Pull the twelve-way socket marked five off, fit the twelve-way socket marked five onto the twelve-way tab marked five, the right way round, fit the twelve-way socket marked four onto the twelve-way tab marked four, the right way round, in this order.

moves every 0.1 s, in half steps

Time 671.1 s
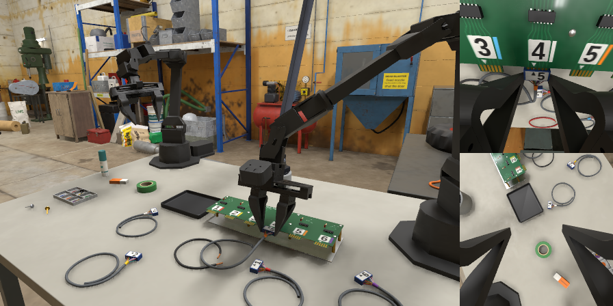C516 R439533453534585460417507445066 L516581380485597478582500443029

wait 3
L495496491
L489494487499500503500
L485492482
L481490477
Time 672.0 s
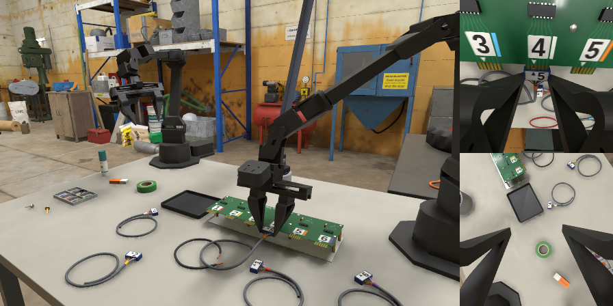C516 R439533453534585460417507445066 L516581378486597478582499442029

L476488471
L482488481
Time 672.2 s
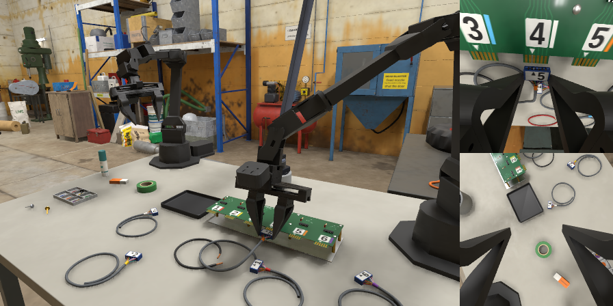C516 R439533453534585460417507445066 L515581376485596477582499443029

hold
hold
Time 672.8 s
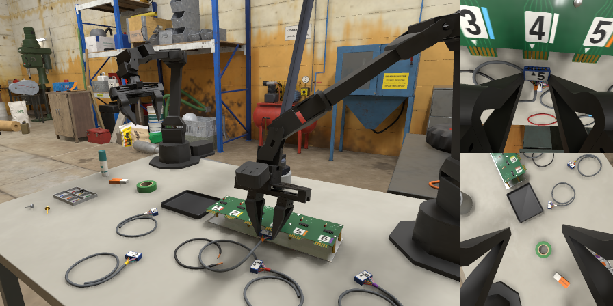C516 R439533453534585460417507445066 L514580375485596477582499443029

L531476475502502510500
L540474470
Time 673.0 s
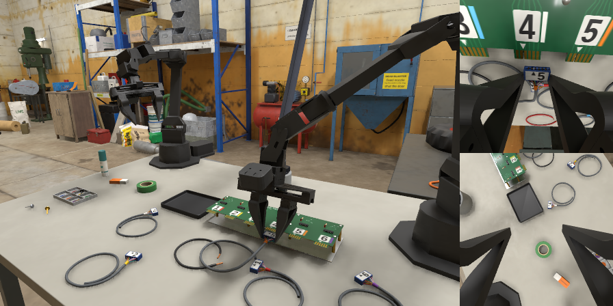C516 R439533453534585460417507445066 L517581374485596478582499443029

L539480472
L536484476
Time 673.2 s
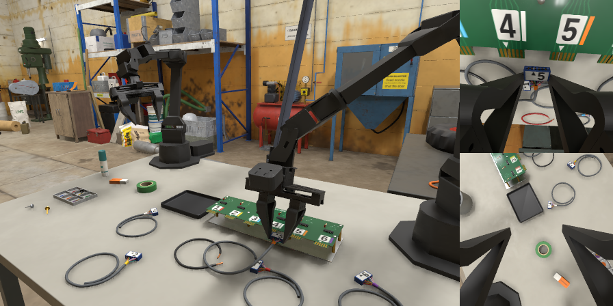C516 R439533453534585460417507445066 L520580371484596478582501443029

L530486482
L520486486498502507500
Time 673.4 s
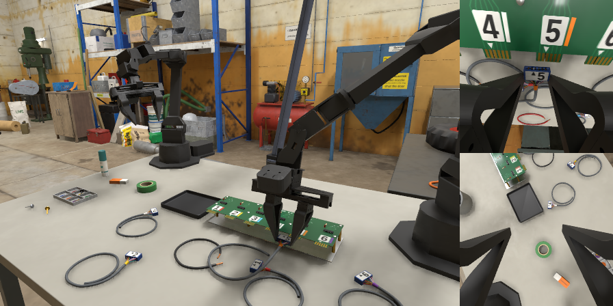C516 R439533453534585460417507445066 L523581370484596478582501443029

L512484491
hold
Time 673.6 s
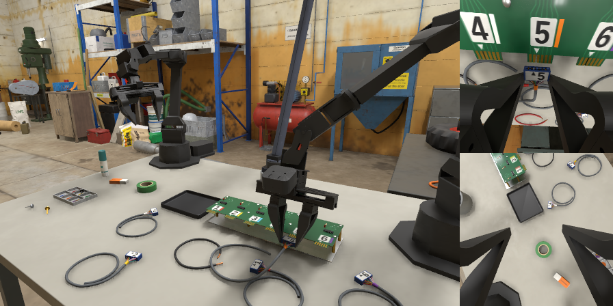C516 R439533453534585460417507445066 L525581369484596478582501443029

hold
hold
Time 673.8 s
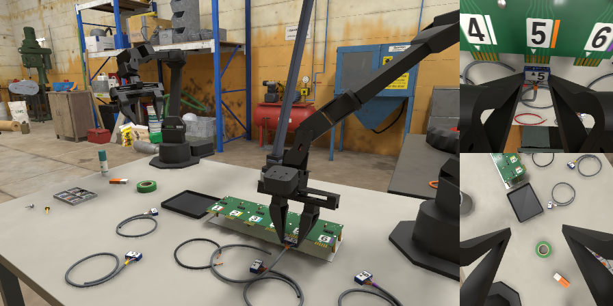C516 R439533453534585460417507445066 L525581369484596478582500442029

L495480504
L497480510500500506500
L499480513500500504500
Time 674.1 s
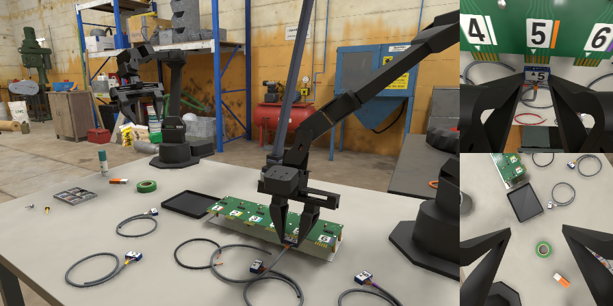C516 R439533453534585460417507445066 L525581369484596478582500442029

L499480513
L500480511
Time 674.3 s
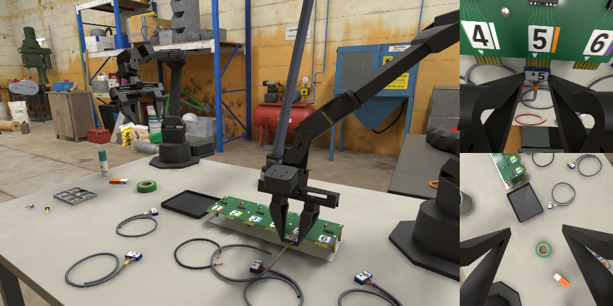C516 R439533453534585460417507445066 L526581370484596478582500443029

L499480509
L498480511
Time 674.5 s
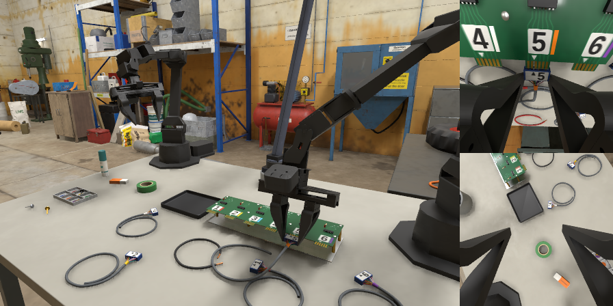C516 R439533453534585460417507445066 L526581371485596477582499442029

L499482513502500506500
L500482517
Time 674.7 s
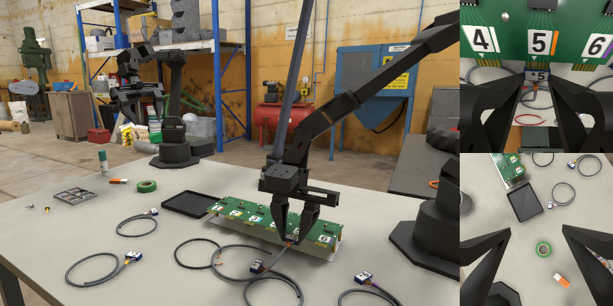C516 R439533453534585460417507445066 L526581371485596477582499442029

L501484519504500505500
hold
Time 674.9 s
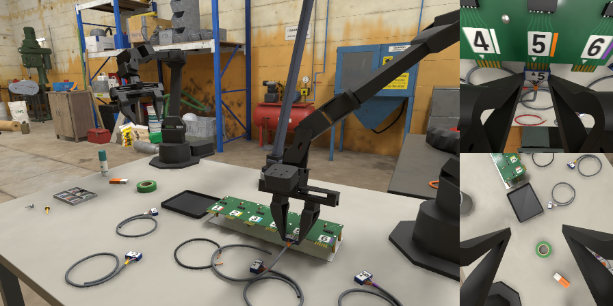C516 R439533453534585460417507445066 L526581371485596477582499442029

hold
L508490527505502502500
L514498536506502500500
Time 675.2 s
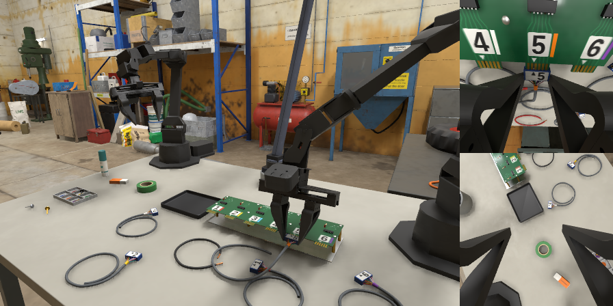C516 R439533453534585460417507445066 L526581371485596477582499442029

L518500542508502499500
L519502544509502496500
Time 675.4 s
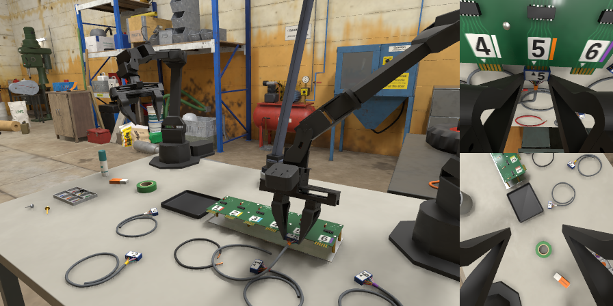C516 R439533453534585460417507445066 L527581372485596477581499442029

L517504545
L516504543
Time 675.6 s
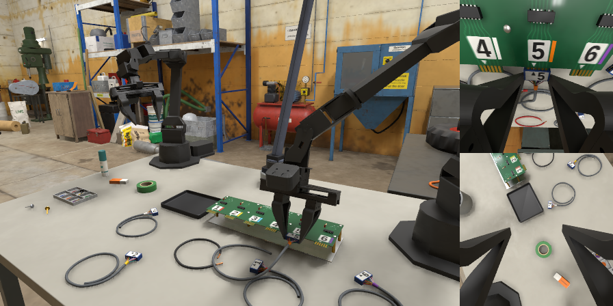C516 R439533453534585460417507445066 L527581372485596477582499442029

L516504543509504496500
L516504541
L510500532507504497500
L506496521506502500500
L500492511503500503500
L494488502
L493486498501500504500
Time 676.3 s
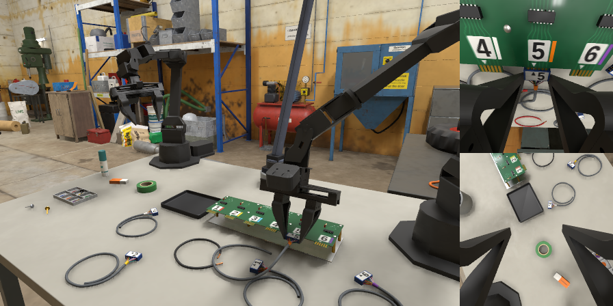C516 R439533453534585460417507445066 L527581372485596477582499443029

L492486497
hold
L493488498
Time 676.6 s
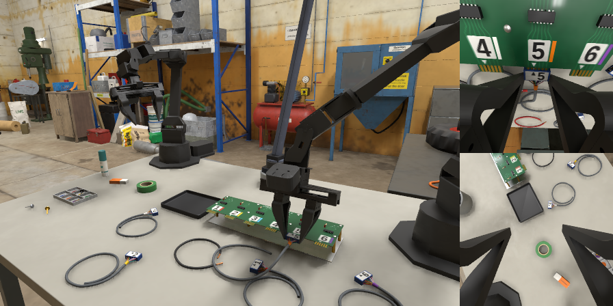C516 R439533453534585460417507445066 L527581372485596478582499443029

hold
hold
L493488498500500504515
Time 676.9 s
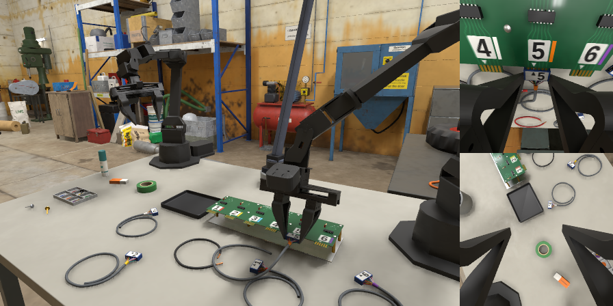C516 R439533453534585460417507445066 L527581372485596478582499443030

hold
hold
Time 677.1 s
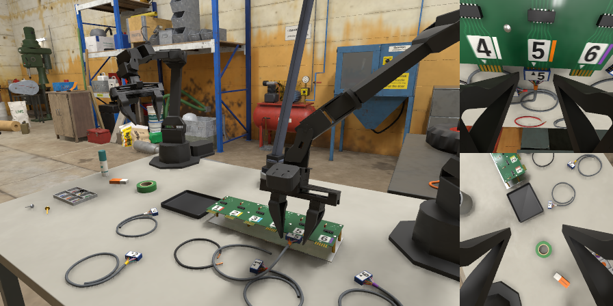C516 R439533453534585460417507445066 L527581372485596478582499443044

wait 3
L484462508497508510500
L470438518495518515500
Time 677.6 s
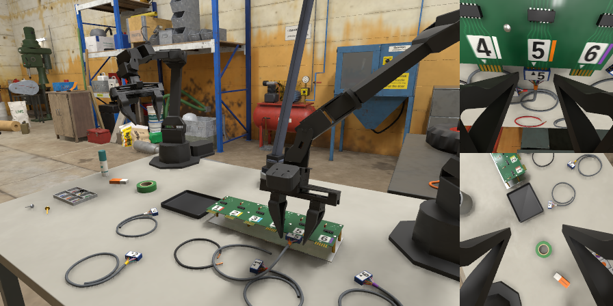C516 R439533453534585460417507445066 L527581372485596478582499442044

L448422537491530516500
L426420552488536519500
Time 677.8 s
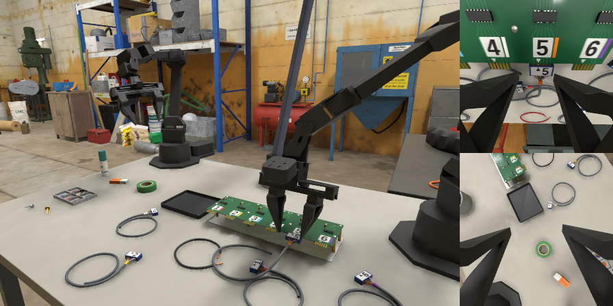C516 R439533453534585460417507445066 L525577374482596477578500437044

L405430564487536518500
L390442570489532517500
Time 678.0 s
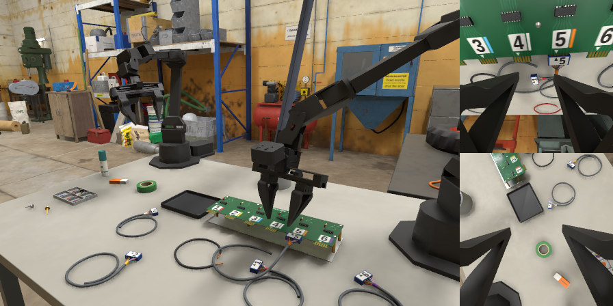C516 R439533453534585460417507445066 L519572378475594476571501430044

L381456575490530514500
L377464577490526514500
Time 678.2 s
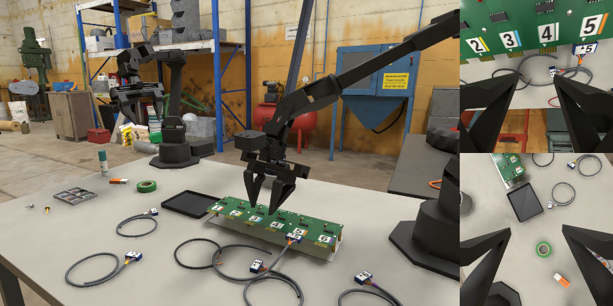C516 R439533453534585460417507445066 L511569384470592476566501425044

L374472578491526516500
L370478580491526516500
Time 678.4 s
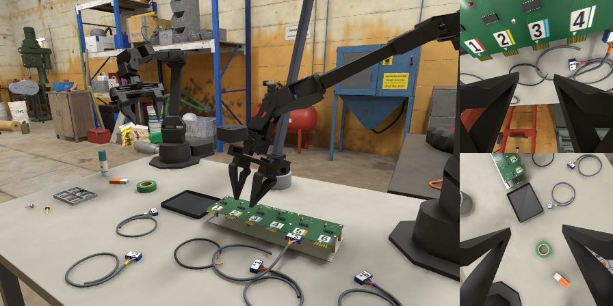C516 R439533453534585460417507445066 L501567389466591476560501420044

L369484584491526516500
L369486589491524516500
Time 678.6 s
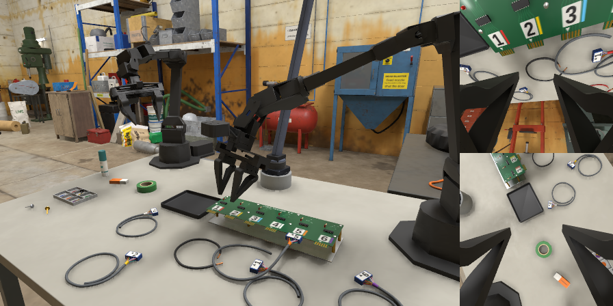C516 R439533453534585460417507445066 L492566395461589476555502416044

L369492589491524516500
L370498586491522516500
